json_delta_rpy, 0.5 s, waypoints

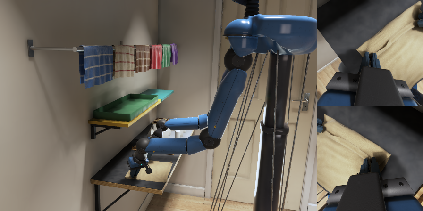R 561 -71 786, 36 35 -87, 70 -72 0, 11. L 565 132 785, 35 -36 -87, -72 -69 0, 11. Base. Camera 106 1441 1468, 24 -95 -22, -97 -25 2

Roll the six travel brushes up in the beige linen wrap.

{"right": {"position": {"x": -3.2, "y": -2.5, "z": 7.5}, "grip": 0.18}, "left": {"position": {"x": -2.6, "y": 4.7, "z": 7.8}, "rotation": {"roll": 0.0, "pitch": -0.1, "yaw": 0.0}, "grip": 0.18}}
